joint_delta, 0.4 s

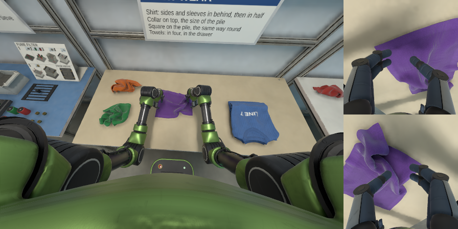R joints -8 12 95 19 -71 151, 590 -116 882, 0 0 -100, -80 -60 0, 38, tips 0 -28 146, 12 27 147, -12 27 147. L joints -8 8 99 14 -70 159, 571 124 882, 0 0 -100, 87 -48 1, 39, tips 0 29 145, 12 -27 146, -12 -28 146. Torso joints 660. Base. Head 3 63. Camera 97 3 1645, 45 2 -89, 5 -100 0

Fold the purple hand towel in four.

R477452526443546588500t500500500i500500499m500501500 L492439538503521492501t500500500i500500500m500500500 B500500500
